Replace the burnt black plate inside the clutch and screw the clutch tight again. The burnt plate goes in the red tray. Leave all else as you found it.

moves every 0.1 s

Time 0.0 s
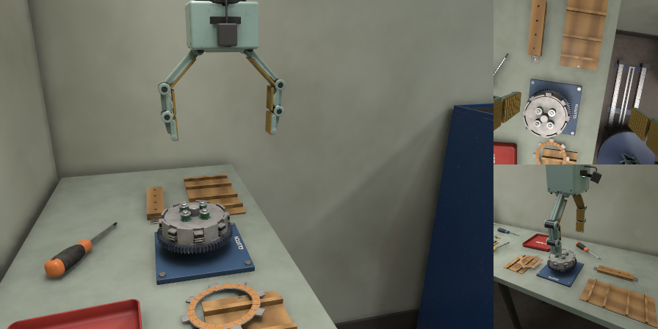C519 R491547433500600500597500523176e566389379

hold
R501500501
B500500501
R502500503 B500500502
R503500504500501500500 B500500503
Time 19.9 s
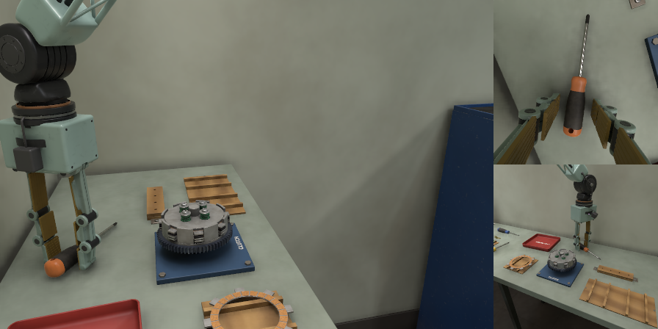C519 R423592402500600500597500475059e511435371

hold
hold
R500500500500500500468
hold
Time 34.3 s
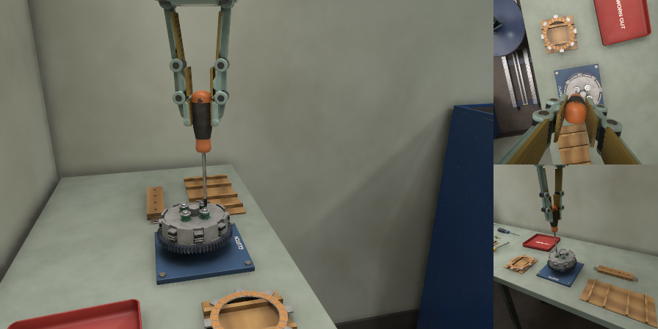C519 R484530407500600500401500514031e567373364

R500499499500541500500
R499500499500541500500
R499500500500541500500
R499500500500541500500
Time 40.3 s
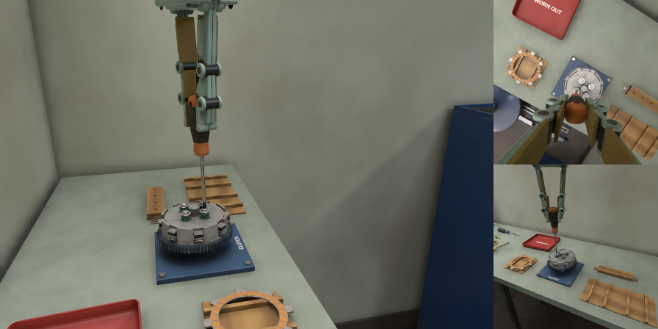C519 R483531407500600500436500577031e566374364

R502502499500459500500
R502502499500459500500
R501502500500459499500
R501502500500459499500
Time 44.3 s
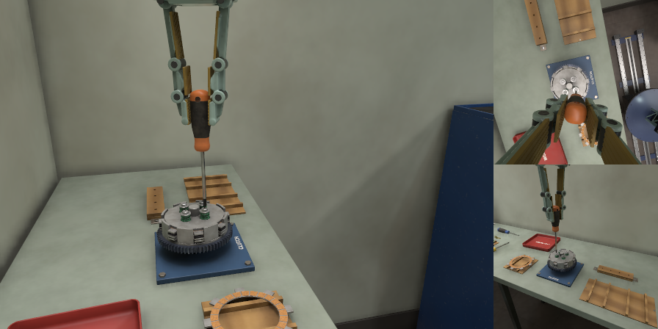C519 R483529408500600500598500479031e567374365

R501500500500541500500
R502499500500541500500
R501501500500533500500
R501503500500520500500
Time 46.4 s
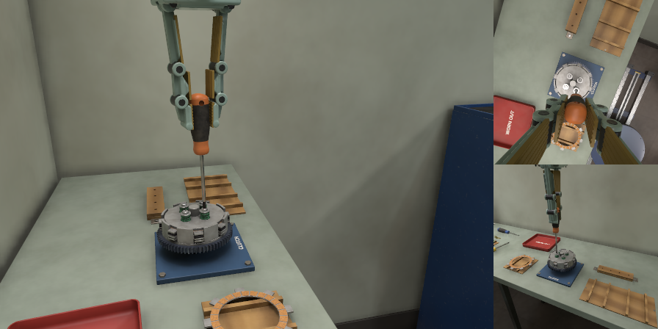C519 R483531408499600500587500550031e566374365

R500502498500459500500
R500502498500459499500
R500502499500459499500
R500502499500459499500
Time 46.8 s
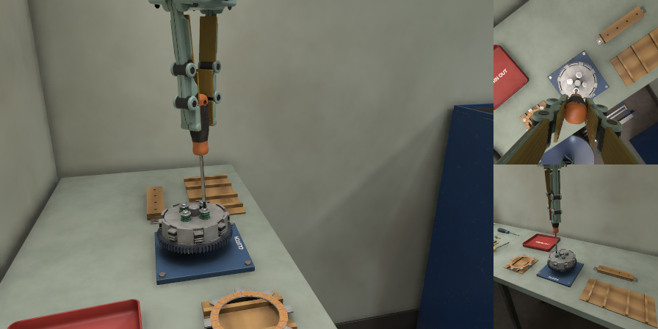C519 R482531407500600500543500590031e566374364

R501502499500459500500
R501502498500459500500
R501502498500459500500
R501502499500459499500
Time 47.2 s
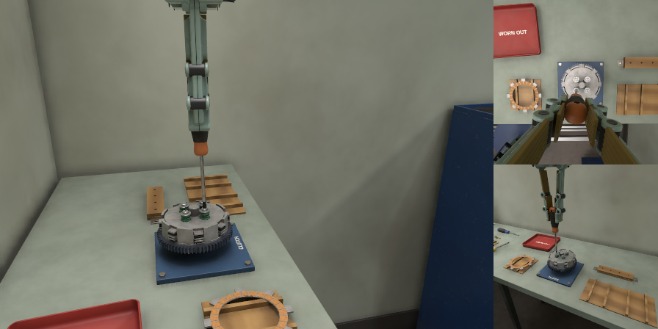C519 R483531407500600500484500599031e566374364

R501502499500459500500
R502502499500459500500
R502502499500459500500
R501502499500458499500
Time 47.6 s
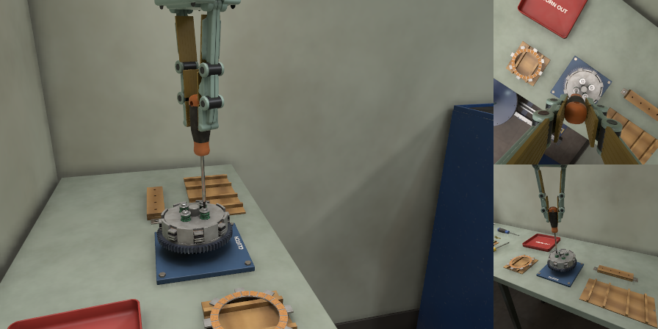C519 R483531406499600500430500572031e567374364

R501502500500459499500
R502502500500459500500
R503502500500459500500
R502502500500459500500
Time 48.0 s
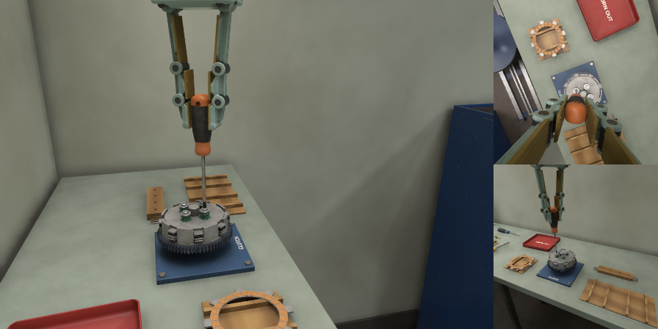C519 R484531407499600500402499519031e567373364

R501502500500459499500
R501502501500459499500
R501502500500459499500
R501502501500459500500
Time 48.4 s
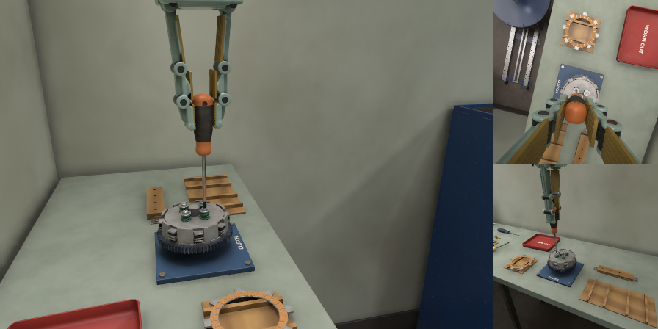C519 R484531407500600500409500459031e567374364

R501502501500459500500
R501500501500469500500
R500496500500488500500
R501494499500510500500
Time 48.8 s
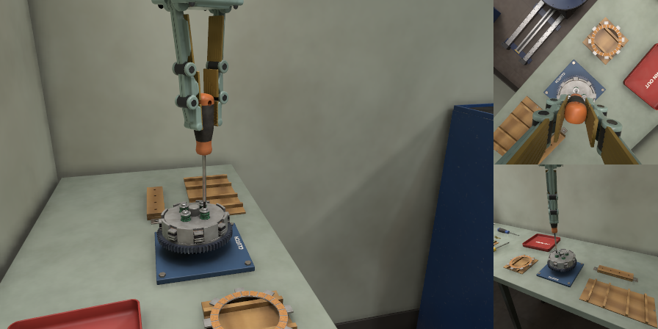C519 R484530407500600500433500426031e567373364

R500495499500528500500
R499499499500538500500
R499501499500541499500
R499500499500541500500
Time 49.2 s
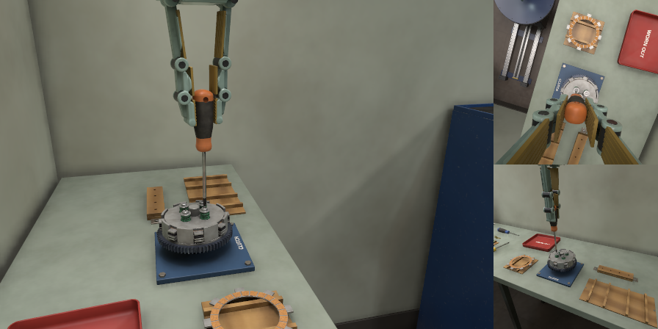C519 R484529407500600500405500468031e567373364

R499500499500541500500
R499499499500541500500
R498500499500541500500
R499500500500541500500
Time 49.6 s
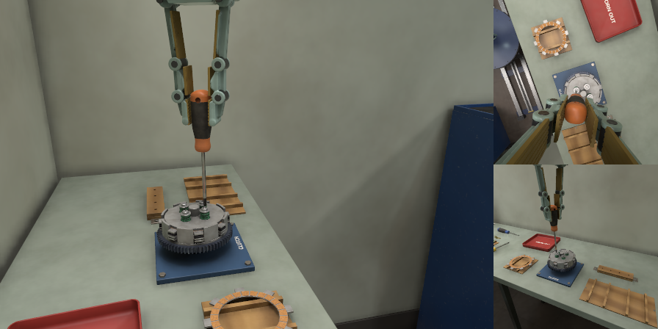C519 R484529406500600500404500529031e567373363

R499500500500541500500
R499500500500541500500
R498500500500542500500
R498499501500541500500
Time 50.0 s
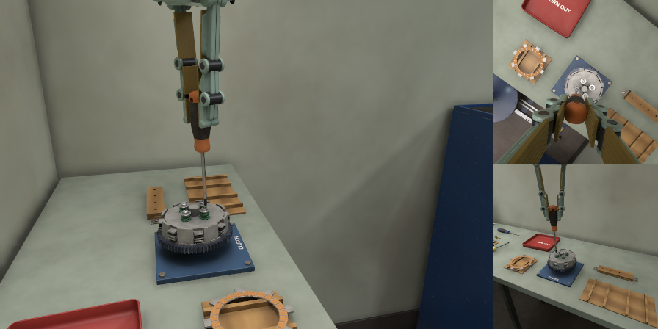C519 R483529406500600500440500580031e567373364

R499499501500541500500
R499500501500541501500
R499500501500541501500
R499499501500541500500
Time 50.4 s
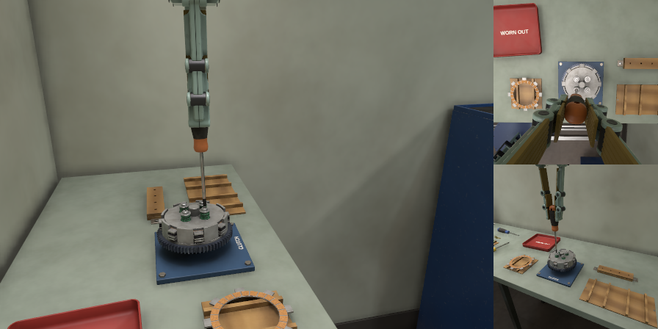C519 R483529407500600500498500600031e567373364

R500499501500541500500
R500500501500541500500
R500500502500542500500
R500500502500542500500
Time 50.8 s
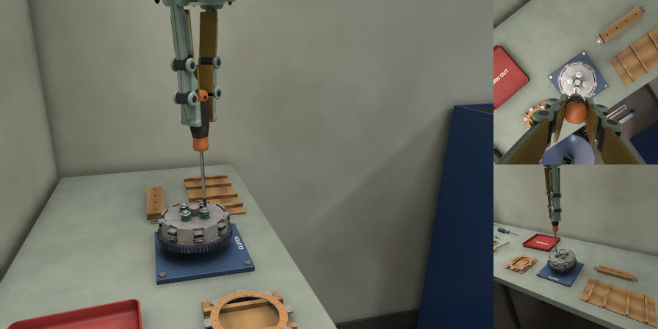C519 R483529407500600500557500582031e567374364

R500500501500541500500
R501500501500541500500
R501500501500541500500
R501499501500541500500
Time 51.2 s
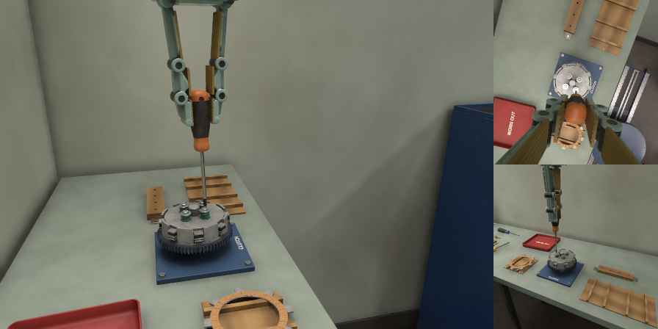C519 R483529408500600500594500534031e567374364

R501499501500541500500
R501500501500541500500
R501500501500541501500
R501500500500542501500
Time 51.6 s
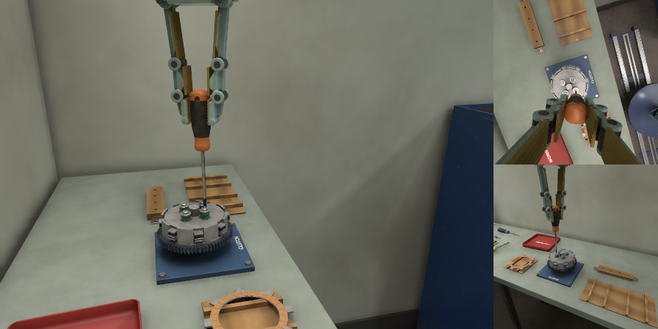C519 R483529408500600500596500472031e567373364

R502499500500542500500
R501501500500533500500
R501503500500519500500
R500505499500508500500
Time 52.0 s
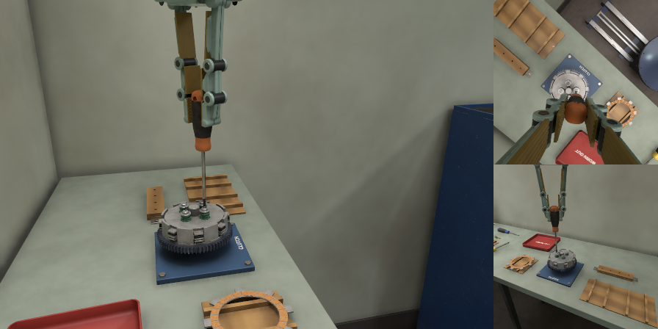C519 R484530408500600501572501431031e567373364

R500505499
R500503500500501500500
hold
hold
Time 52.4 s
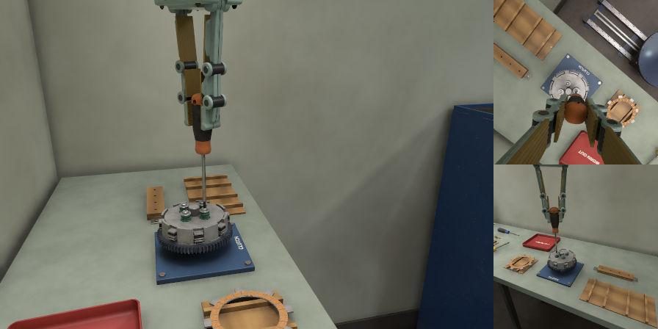C519 R484531408500600500570500429031e567374365

R500502500500483500500
R499502500500466500500
R499502500500459500500
R499502500500459500500
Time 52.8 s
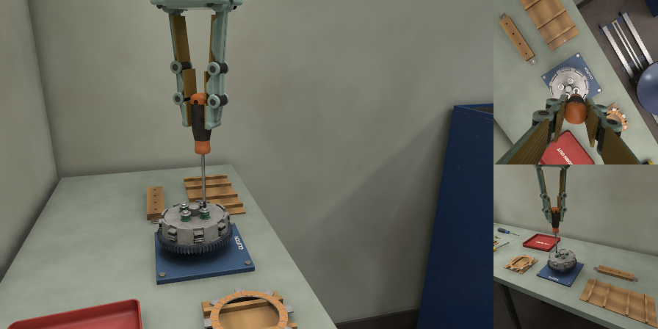C519 R483531408500600500592500462031e566374365

R499502499500459500500
R499502499500459500500
R499502499500459500500
R499502499500459500500
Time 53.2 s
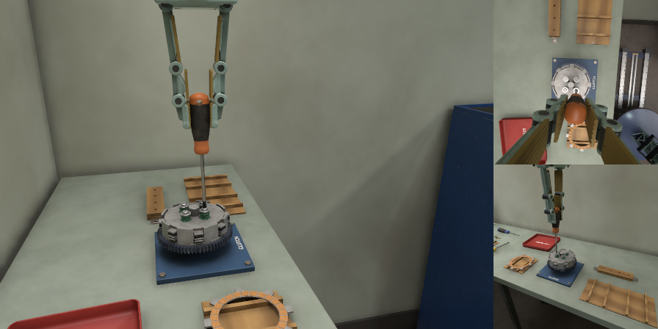C519 R483531408500600500598500521031e566374365

R499502499500459500500
R499502498500459500500
R500502498500459500500
R500502498500459500500
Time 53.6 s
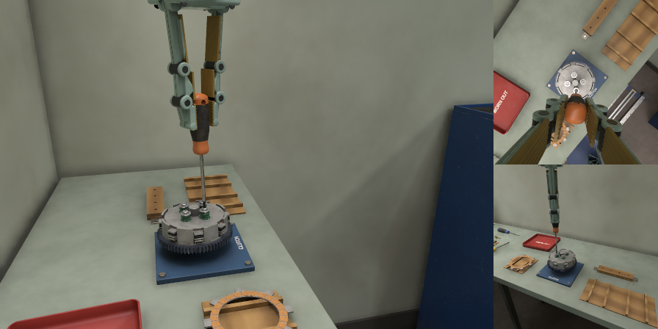C519 R483531407500600500568500573031e566374364

R500502499500459500500
R500502499500459499500
R500502499500459499500
R501502498500459500500
